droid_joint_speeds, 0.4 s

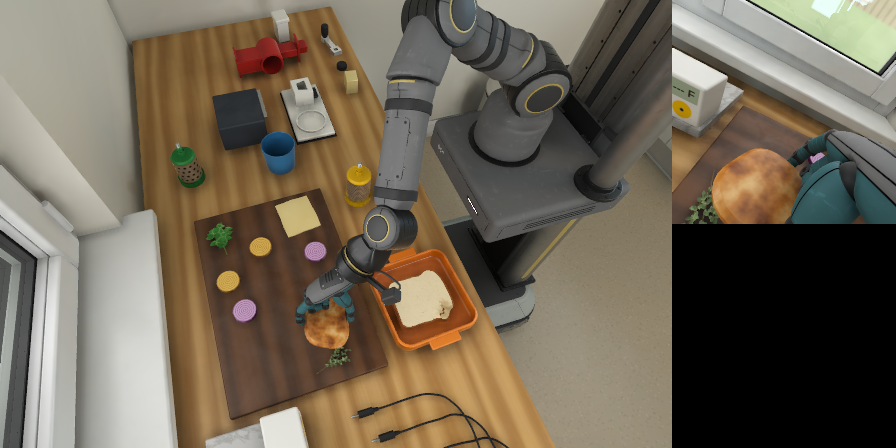R joints 10 50 51 103 76 -39 -59, 529 259 85, 6 29 -95, 98 -19 0, 49, tips 12 -3 104, 13 80 102, 5 37 55. Torso joints 521. Base. Camera 584 506 800, -15 -51 -85, -96 29 0

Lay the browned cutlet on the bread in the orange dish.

[-0.02, -0.39, 0.25, 0.81, 0.00, -0.46, 0.98, 0.57, 0.000, 0.000, 0.000, 0.000, 0.000, 0.000, 0.000, 0.000, 0.000, 0.001, 0.000, 0.000, 0.000]
